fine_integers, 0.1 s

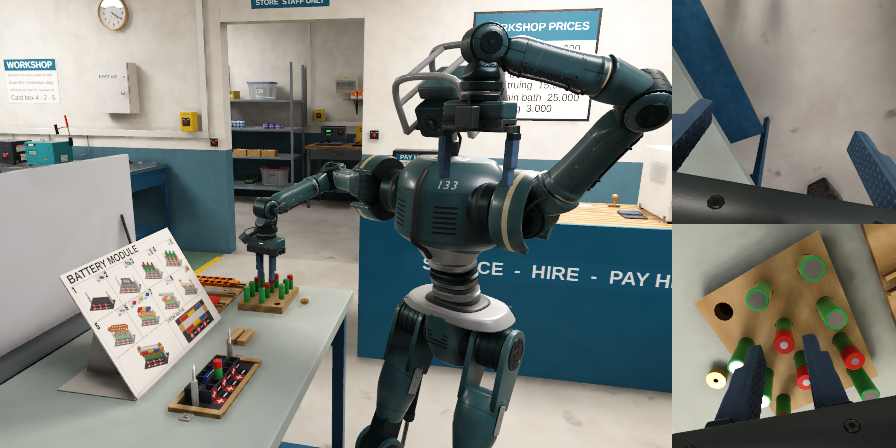R 231 -503 94, 3 0 -100, 34 -94 1, 31. L 330 255 494, 0 0 -100, 0 100 0, 110. Base. Camera 1078 711 610, -67 -71 -23, -73 68 1
23126,-50255,9386,30931,5386,471,3079,33022,25473,49351,4,-31415,2,11000,0,0,0

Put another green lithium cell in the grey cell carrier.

23067,-50206,7787,30890,5382,15,3079,32968,25467,49371,3,-31417,2,11000,-21,-2,0
